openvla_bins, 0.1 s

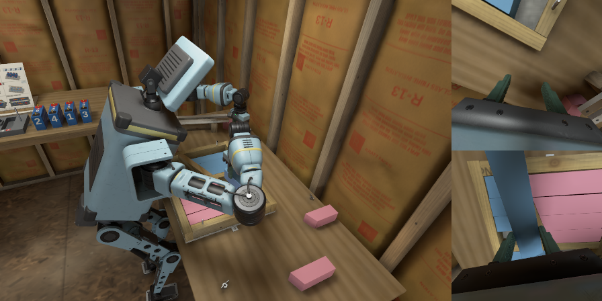R 43 95 1064, -3 80 59, -83 31 -47, 49. L 72 -109 1409, -3 81 59, -61 -48 63, 63. Base. Camera 843, 4 -81 -59

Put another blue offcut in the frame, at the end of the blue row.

114 117 143 129 107 112 108 127 118 141 128 128 129 147 128 128 128
